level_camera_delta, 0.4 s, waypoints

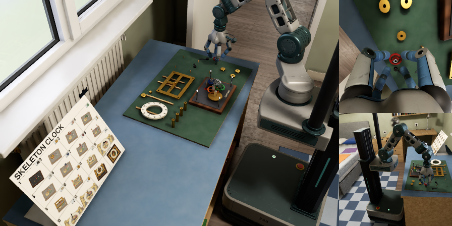R 254 1068 1553, 0 100 0, -100 0 3, 45, tips 0 -32 158, 32 0 158, 0 32 158, -32 0 158. Base. Camera 1139, 0 70 72, 100 0 0

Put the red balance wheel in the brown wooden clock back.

R501519499500500500501t500500500i500500500m500500500r500500500 B500500500
